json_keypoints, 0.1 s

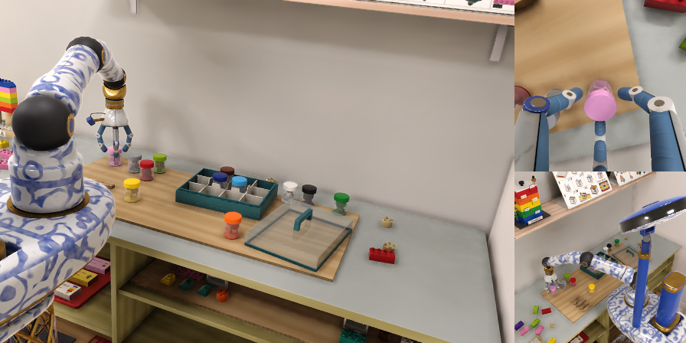R 633 270 64, 0 0 -100, 76 64 0, 59, tips 0 -37 146, 33 19 147, -32 19 147. Base. Camera -629 -697 625, 88 31 -36, 36 -93 10
{"arm": {"points": [633.7, 269.7, 183.8, 603.1, 244.5, 63.8, 663.4, 295.3, 63.7], "thumb": [0.0, -37.2, 146.5], "index": [32.6, 18.8, 146.7], "middle": [-32.4, 18.6, 146.6]}, "base": [0.0, 0.0, 0.000]}

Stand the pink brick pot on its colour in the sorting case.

{"arm": {"points": [633.7, 269.8, 176.4, 607.0, 247.8, 56.5, 659.8, 292.3, 56.4], "thumb": [0.0, -32.4, 146.5], "index": [27.7, 15.9, 146.7], "middle": [-28.5, 16.7, 146.6]}, "base": [0.2, 0.0, 0.000]}
